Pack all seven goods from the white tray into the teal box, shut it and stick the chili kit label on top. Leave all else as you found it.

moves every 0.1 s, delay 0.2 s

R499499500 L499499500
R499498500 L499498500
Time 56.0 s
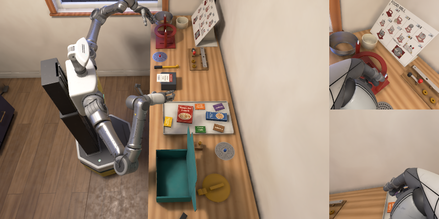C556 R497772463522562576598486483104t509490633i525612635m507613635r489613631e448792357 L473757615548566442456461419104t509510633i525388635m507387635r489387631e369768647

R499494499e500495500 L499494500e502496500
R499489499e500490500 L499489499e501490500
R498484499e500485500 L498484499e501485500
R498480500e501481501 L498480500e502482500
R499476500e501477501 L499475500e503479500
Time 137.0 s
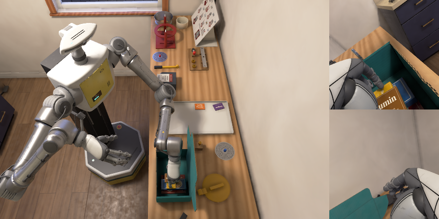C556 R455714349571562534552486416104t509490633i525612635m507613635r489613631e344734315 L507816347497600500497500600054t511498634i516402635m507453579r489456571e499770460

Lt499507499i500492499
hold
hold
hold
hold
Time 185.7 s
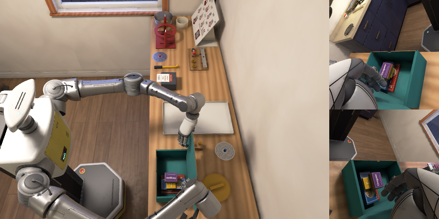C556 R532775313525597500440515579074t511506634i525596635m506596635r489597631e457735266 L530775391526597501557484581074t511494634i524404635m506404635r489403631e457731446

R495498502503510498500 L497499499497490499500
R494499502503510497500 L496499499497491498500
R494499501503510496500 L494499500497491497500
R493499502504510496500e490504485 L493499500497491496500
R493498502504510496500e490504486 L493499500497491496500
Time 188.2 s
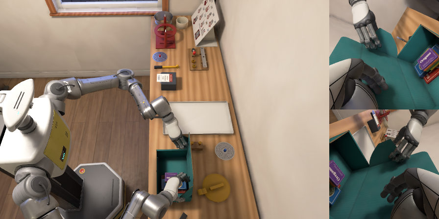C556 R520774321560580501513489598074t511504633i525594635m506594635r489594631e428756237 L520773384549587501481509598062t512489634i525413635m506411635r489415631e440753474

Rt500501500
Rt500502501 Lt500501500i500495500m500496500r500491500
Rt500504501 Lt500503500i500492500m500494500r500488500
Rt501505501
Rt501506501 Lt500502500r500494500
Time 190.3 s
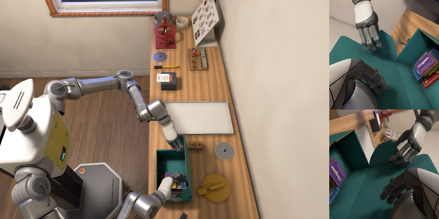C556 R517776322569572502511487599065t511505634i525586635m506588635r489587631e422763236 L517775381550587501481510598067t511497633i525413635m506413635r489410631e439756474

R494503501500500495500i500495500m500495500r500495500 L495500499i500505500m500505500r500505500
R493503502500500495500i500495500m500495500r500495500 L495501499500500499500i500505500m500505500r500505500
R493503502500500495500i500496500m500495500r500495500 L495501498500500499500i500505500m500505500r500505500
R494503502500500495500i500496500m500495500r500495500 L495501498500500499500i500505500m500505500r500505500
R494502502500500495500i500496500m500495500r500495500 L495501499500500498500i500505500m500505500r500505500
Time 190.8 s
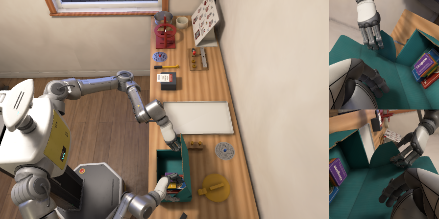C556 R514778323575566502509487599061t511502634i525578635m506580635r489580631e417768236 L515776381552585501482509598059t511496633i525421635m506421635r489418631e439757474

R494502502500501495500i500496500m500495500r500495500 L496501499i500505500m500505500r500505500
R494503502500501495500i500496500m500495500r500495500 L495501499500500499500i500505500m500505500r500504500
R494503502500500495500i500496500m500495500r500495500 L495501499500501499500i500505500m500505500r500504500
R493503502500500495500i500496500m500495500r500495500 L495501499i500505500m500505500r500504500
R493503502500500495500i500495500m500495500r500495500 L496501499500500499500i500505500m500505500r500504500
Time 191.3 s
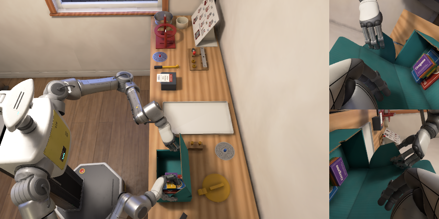C556 R512779324581559502508486599054t511502634i525572635m506572635r489572631e413774237 L514776380554584501483510598051t511496633i525429635m506429635r489426631e438759474

R494503502500500496500i500495500m500495500r500495500 L496501499i500505500m500505500r500504500
Ri500495500m500495500r500495500 L496501499500499499500i500505500m500505500r500504500
Ri500495500m500495500r499495500 Li500505500m500505500r500504500
Ri500495500m500495500r499495500 Li500505500m500505500r500504500
Ri500495500m500495500r500495500 L499500501i500505500m500505500r500504500
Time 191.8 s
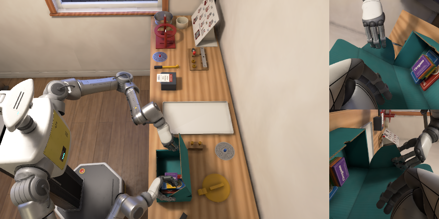C556 R510781324585553502507486599047t511502634i525565635m506564635r489564631e409779238 L512777379555583501483509598043t511496634i525436636m506436635r489432631e437760474

Ri500495500m500495500r500495500 Li500506500m500505500r500504500
Ri500495500m500495500r500496500 Lt501490500i500503499m500501499r500506500
Rt501508500i500498499m500500499r500496500 Lt502479499i498507496m500502498r499508500
Rt501517500i499495497m500499498 Lt502469497i498510494m500504497r499508500
Rt502527498i498491495m500497497 Lt502471496i498510495m500505497r500505500
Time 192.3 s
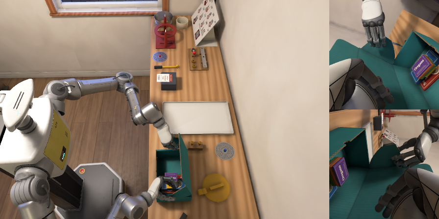C556 R510781324585553502507486599038t511502634i525557636m506556635r488556631e409779238 L512777379555583502483509598034t511494634i525444636m506443635r489438631e437760474

Rt502529496i497489494m500495497 Lt502474494i498509497m500509498r500503500
Rt500521496i498493496 Lt501481495i498510498m500510499r500503500
Rt501521495i498489498m499490499r500497500 Lt500484495i498510497
Rt500512497i499493500m500492500 Lt501482495i498512495
Rt499511497i499491497 Lt501478493i498510495
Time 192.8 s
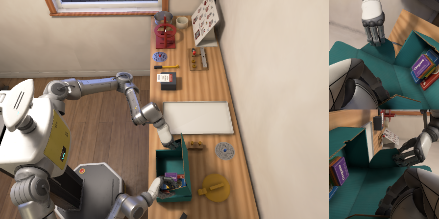C556 R510781324585553502507486599002t515530632i522546629m506552632r489554631e409779238 L512777379555583502483509598000t516468632i522454632m507451633r488447631e437761474

R499499501t500512497i500495497m500497499 Lt502477493
Rt500514497i500496498m499499500r500500499 Lt502476492i498508496
Rt500514497 Lt502476492
Rt501514497i498497499m500498499r500498499 Lt502477492
Rt501514496i498495497m500497498r500498499 Lt502477492i498509495m498504497
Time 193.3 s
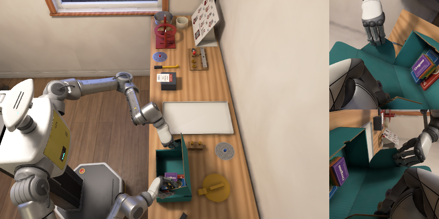C556 R510780324585553502507486599000t515530633i524543631m506547633r489552632e409779238 L512777379555583502483509598000t516469633i523456632m507453633r488448631e437760474

R498500504499499498500t501514496 L497500497501501499500t502477492
R497501508497497496500t501517495i499493497m500496498 L495501493502502498500t502477493
R495503510498497494500t501516496i501495498r500498499 L492503492501501497500t502478493
R493505507502499491500t501519494i500493496 L490505493499499495500t501478493i497511494m501504498
R491507504503501489500t501515496i499492496m500498499 L489507495499498493500t501478492
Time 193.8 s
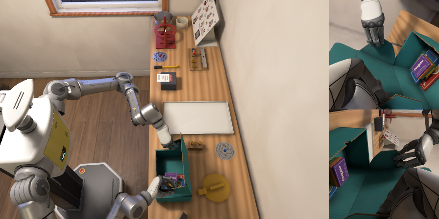C556 R509781326586551502505487599000t515530633i521543631m506547633r489551630e409780238 L512777378556583502484508598000t516468633i523454632m505453633r488448631e437761473

R491508502502501488500t501517495i498490495m499497498 L488508496499498492500t501478493
R491508501501501487500t501519494i498488494r500499500 L488509497499499492500t501478493
R491509500501500487500t501521493i497488493m499496497 L488511499500500492500t501478493
R492510500501500487500t501521493 L489511499501501492500t501478493i496512494
R493510500500500487500t501521493r500499499 L489512499501501492500t501478493
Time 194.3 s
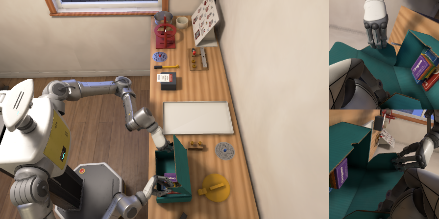C556 R506784328594534503502484599000t516531633i523545632m505547633r488549630e397794245 L507780376566575503483511598000t516468633i524454633m507454633r488448631e433770473

R493510500499500487500t501521493 L489512500502502493500t501478493m499503499
R493510499498500487500t501520493i496487493r500499500 L490513501503503494500t502477492m499502499
R493511498497500487500t501520493 L491513502503503494500t502477492
R493512497496499488500t501520493 L491513503503503493500t502477492
R494512496495499489500t501520493 L492512504503502494500t502478492
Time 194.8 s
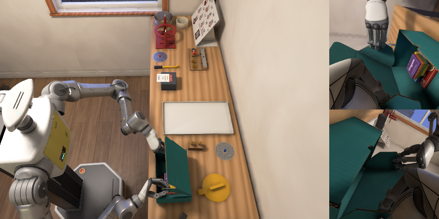C556 R502790327599511504498484599000t516532633i523546632m505547633r488549630e383804253 L503785376575566503487510599000t516469633i523455632m506454633r488448631e426778474

R495511496496500490500t501520493 L494510503502502495500t501478492
R497508497498501494500t501520493i495487492 L496507502501501497500t501478492m500503498
R498503499499500497500t501521493 Lt501478493
Rt501521493 Lt501478493i496512493
Rt501521493 Lt501479493
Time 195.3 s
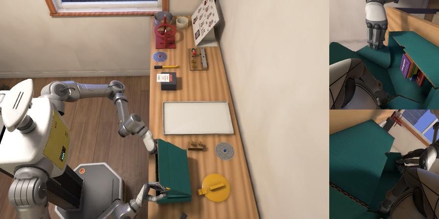C556 R500795325600493504496491599000t516531633i523544632m505547633r488548630e375808257 L500789378582558503491507599000t516468633i523455632m506453633r488448631e420783476

Rt501521493 Lt501478493
Rt501521493i495487492 L499499500t501478493
Rt501521493 Lt501479493
Rt501521493i495486492 Lt501479493
Rt501521493 Lt501479493
Rt501521493 Lt501479493
Rt501521493 Lt501479493i496513493
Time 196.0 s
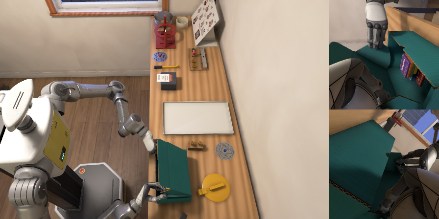C556 R500795325600493504495491599000t516531633i523544632m505546633r488548630e375808257 L500790378582558504491507599000t516468633i523455632m506453633r488448631e420783476

Rt501521493 Lt501479493
Rt501521493m501497498 Lt501479493
Rt501521493 Lt501482495i496512493
Rt501521493i495485491 Lt500491498i499505497m500501499
Rt501521493m500498499 L499500500t500500499i500499500m500499500
Rt501521493 Lt500500499r500499500
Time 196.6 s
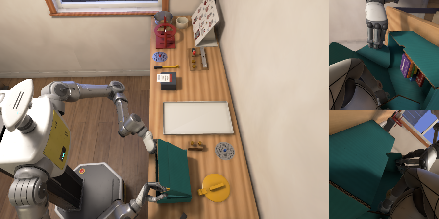C556 R500795325600493504495491599000t515531633i523544632m506546633r488548630e375808257 L500790378582558504491507599000t516468633i523455632m506453633r488448631e420783476

Rt501521494 Li500499501m500499500
Rt501521494 Lt500499500i500499501m500499500r500498500
Rt501521494 Lt500501500i500498501m500497500r500497500
Rt501521493 Lt499504501i500493501m500493501r500493500
Rt501521493 Lt499507501i501487502m500486501r500488500
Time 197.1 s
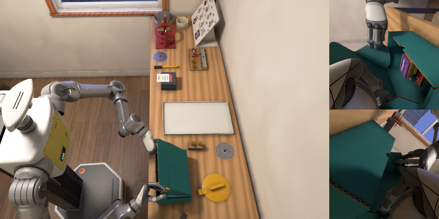C556 R500795325600493504495491599000t515531633i523544632m506546633r488548630e375808257 L500790378582558503491507599002t515471633i524453633m506452633r488447631e420783476

Rt502521493m500499499 Lt498510501i501477502m500479502r500486500
Rt502521493 Lt498510500i501478501m500485500r500484500
Rt502521493i495484490 Lt498509500i501480500m500484501
Rt502521493 L499500501t499509500i501484500m500485501r500485500
Rt502521493m500499500 Lt498510500i500486500m500484501r500487500
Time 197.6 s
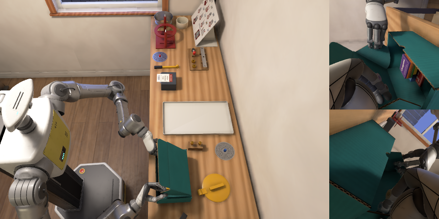C556 R500795325600493504495491599000t515531633i523544632m506547633r488548630e375808257 L500790378582558503491507599033t513482634i524433635m506431634r488431631e420783476

Rt502521493 Lt498511500i500487500m500487500r500486500
Rt502521493 Lt498511500i500488500m500488500r500488500
Rt502521493 Lt498511500i500489500m500489500r500488500
Rt502521493 Lt498510500i500489500m500489500r500488500
Rt502521493 Lt499509499i500490500m500490500r500490500
